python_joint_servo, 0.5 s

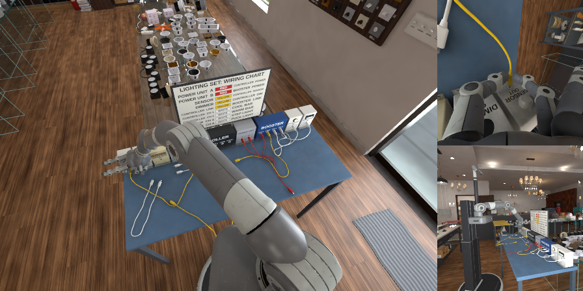R joints -45 79 8 58 32 40 -111, 467 666 52, -18 54 -82, -32 76 57, 5, tips 0 -15 175, 30 124 157, 0 13 177, -30 124 157. Torso joints 930. Base. Head 5 54. Camera 13 163 969, 58 5 -81, 9 -100 0
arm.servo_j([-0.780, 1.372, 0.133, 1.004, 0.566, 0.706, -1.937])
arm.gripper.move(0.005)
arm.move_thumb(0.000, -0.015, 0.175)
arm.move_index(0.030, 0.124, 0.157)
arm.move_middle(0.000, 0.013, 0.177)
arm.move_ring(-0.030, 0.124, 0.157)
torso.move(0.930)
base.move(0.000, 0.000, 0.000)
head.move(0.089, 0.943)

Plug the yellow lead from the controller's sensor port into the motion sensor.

arm.servo_j([-0.780, 1.376, 0.130, 0.993, 0.564, 0.709, -1.934])
arm.gripper.move(0.000)
arm.move_thumb(0.000, 0.006, 0.165)
arm.move_index(0.030, 0.127, 0.155)
arm.move_middle(0.000, -0.017, 0.161)
arm.move_ring(-0.030, 0.128, 0.154)
